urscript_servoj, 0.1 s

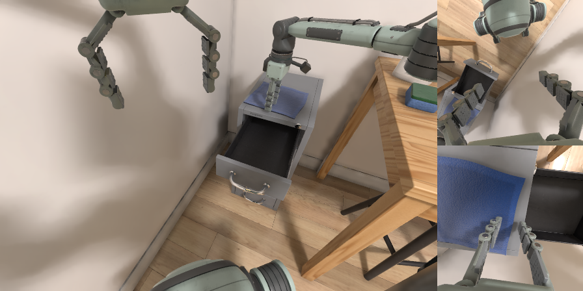R joints 91 49 -99 62 92 -81 -25, 665 -417 655, 3 -4 -100, -62 78 -5, 40. L joints 140 14 -110 103 -43 77 -105, 406 -39 900, 0 0 -100, 0 100 0, 116. Torso joints 187. Camera 145 -27 1050, 67 -23 -71, -33 -94 0
servoj([1.5802, 0.8498, -1.7354, 1.0859, 1.6046, -1.4120, -0.4346]) # right
rq_move(168) # right
servoj([2.4464, 0.2423, -1.9268, 1.8019, -0.7507, 1.3480, -1.8368]) # left
rq_move(0) # left
set_torso([0.187])

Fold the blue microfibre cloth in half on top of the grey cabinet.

servoj([1.5754, 0.8491, -1.7350, 1.0846, 1.6038, -1.4078, -0.4351]) # right
